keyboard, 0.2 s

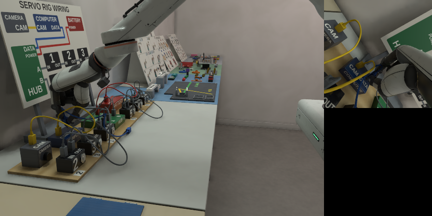R -270 266 826, -11 92 38, -99 -14 4, 0, tips 38 68 171, 31 93 181, 8 53 98, -14 52 85, -30 52 79. Base. Camera 344, 0 28 96, 100 -1 0

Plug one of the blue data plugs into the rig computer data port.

> a1 f1 w3 k4 q3
